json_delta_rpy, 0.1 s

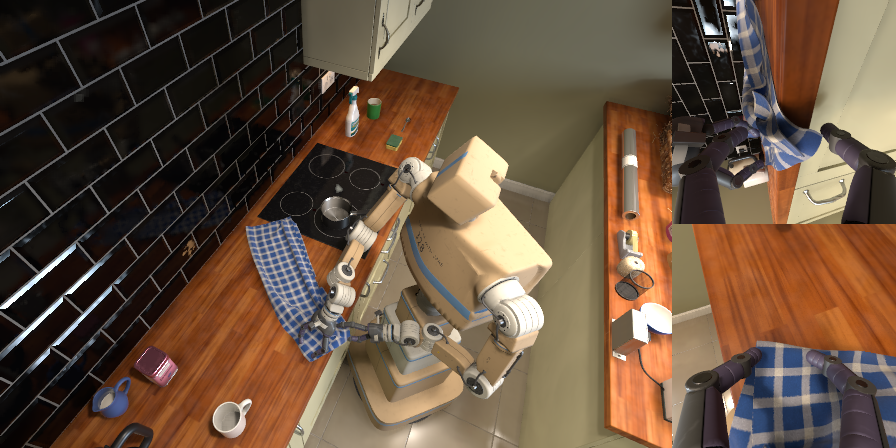R 521 44 941, 57 23 -79, 37 -93 0, 48, tips 0 -33 146, 0 32 147. L 384 18 905, 86 -44 -26, -23 12 -97, 79, tips 0 48 146, 0 -48 147. Camera 625 515 2165, -24 -60 -77, -94 34 3

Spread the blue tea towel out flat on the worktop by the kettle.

{"left": {"position": {"x": -0.5, "y": 0.2, "z": 1.2}, "grip": 0.55}}
